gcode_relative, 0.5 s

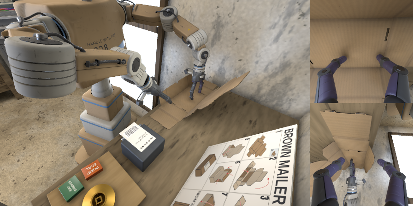R 398 -70 935, 30 57 -76, -92 38 -8, 83, tips 0 -50 146, 0 49 147. L 553 135 859, 15 -6 -99, 35 94 -1, 76, tips 0 47 146, 0 -46 146. Base. Camera 526 -590 1357, -22 73 -65, 94 34 7

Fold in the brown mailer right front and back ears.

T1 G91 G1 X15.6 Y28.9 Z-63.8 A3.6 B3.2 C0.6 S79.0
T1 M100 (thumb) 0.0 -0.3 0.0
T1 M100 (index) 0.0 -1.1 -0.9
T2 G91 G1 X0.1 Y-0.2 Z0.0 A0.0 B0.0 C0.0 S80.3
